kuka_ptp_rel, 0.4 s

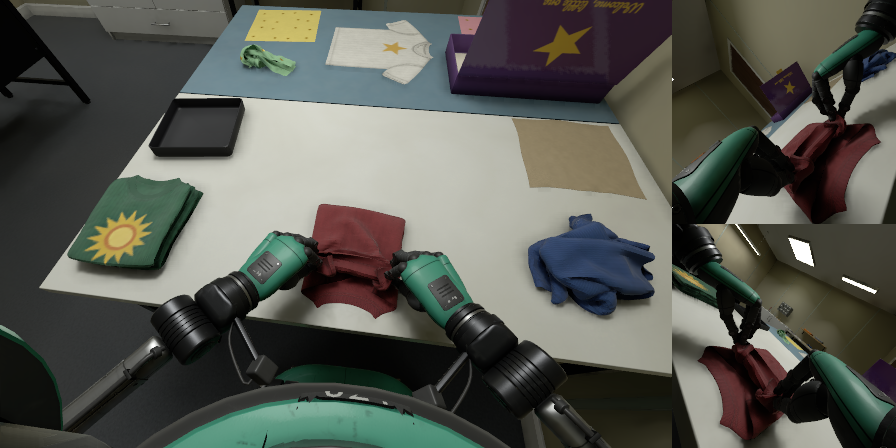R joints -32 39 -21 140 -4 -20 19, 319 -65 833, 44 31 -84, 69 48 54, 0, tips 14 37 125, 21 51 126, 4 54 126, -13 47 122, -28 48 110. L joints -33 38 -17 140 8 -20 8, 329 77 835, 45 -31 -84, -68 49 -54, 0, tips 15 -40 125, 21 -51 126, 4 -50 126, -12 -48 122, -28 -49 110. Torso joints 257. Base. Head 6 51. Camera 121 8 1296, 53 7 -84, 11 -99 -1

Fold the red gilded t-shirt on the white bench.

R: PTP_REL {A1 -0.52, A2 -0.27, A3 -0.03, A4 -0.18, A5 -0.43, A6 0.47, A7 -0.10}
R: GRIP(0.0)
L: PTP_REL {A1 -0.75, A2 -0.10, A3 0.10, A4 -0.30, A5 -0.33, A6 1.11, A7 -0.12}
